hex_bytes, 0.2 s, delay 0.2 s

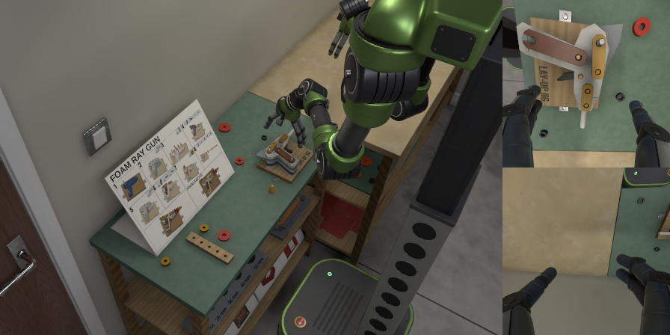R 352 984 1540, -14 97 22, -47 13 -87, 86, tips 0 -52 145, 12 52 147, -12 51 146. L 154 1186 1275, -4 100 2, -84 -5 54, 126, tips 0 73 146, 12 -73 147, -12 -73 147. Base. Camera 1281, 2 73 68, 100 -3 0

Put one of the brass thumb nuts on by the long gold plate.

80080080080080080050580080080080080080080080080089881B75D8038077B923980077D7FE80087D7FF800882801800800800
